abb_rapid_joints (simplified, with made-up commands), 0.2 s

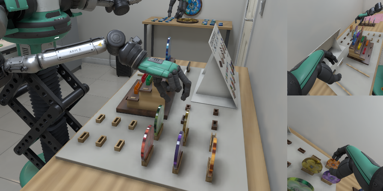R joints 56 50 -51 96 29 -53 45, 654 -240 195, 37 1 -93, 93 2 37, 32, tips 15 23 125, 24 70 125, 7 70 126, -10 41 66, -21 39 60. L joints 63 60 -21 65 97 -101 -26, 500 429 315, -22 -31 -92, -82 57 0, 40, tips 15 -19 125, 23 -74 125, 6 -74 125, -10 -40 66, -22 -39 59. Torso joints 289. Base. Camera 751 -827 501, -28 84 -46, 95 31 1
T_ROB_R: MoveAbsJ [55.9,49.6,-51.0,96.0,28.8,-52.5,45.1], v10, fine, tool0;
T_ROB_R: g_MoveTo 31.7;
T_ROB_R: Set_thumb [15.1,23.4,124.6];
T_ROB_R: Set_index [24.1,70.2,125.2];
T_ROB_R: Set_middle [6.6,69.9,125.5];
T_ROB_R: Set_ring [-9.6,40.5,66.2];
T_ROB_R: Set_little [-21.1,39.4,59.7];
T_ROB_L: MoveAbsJ [63.4,59.9,-21.2,64.7,96.7,-100.9,-26.1], v10, fine, tool0;
T_ROB_L: g_MoveTo 40.0;
T_ROB_L: Set_thumb [14.8,-19.0,124.6];
T_ROB_L: Set_index [23.4,-73.8,125.4];
T_ROB_L: Set_middle [6.2,-74.2,125.3];
T_ROB_L: Set_ring [-9.7,-40.5,66.1];
T_ROB_L: Set_little [-21.7,-38.9,59.3];
Set_torso [288.7];
Set_base [0.0,0.0,0.0];

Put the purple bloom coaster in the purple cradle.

T_ROB_R: MoveAbsJ [55.2,49.9,-50.7,87.7,31.5,-45.2,40.5], v300, fine, tool0;
T_ROB_R: Set_thumb [15.2,22.8,124.6];
T_ROB_R: Set_index [24.0,69.9,125.2];
T_ROB_R: Set_middle [6.5,70.0,125.5];
T_ROB_R: Set_ring [-9.6,40.5,66.4];
T_ROB_R: Set_little [-20.9,39.4,59.7];
T_ROB_L: MoveAbsJ [63.5,59.9,-21.2,64.7,96.7,-101.0,-26.1], v10, fine, tool0;
T_ROB_L: g_MoveTo 40.2;
T_ROB_L: Set_thumb [14.7,-18.8,124.6];
T_ROB_L: Set_ring [-9.8,-40.6,65.7];
T_ROB_L: Set_little [-21.5,-38.9,59.3];
Set_base [0.1,-0.2,0.0];
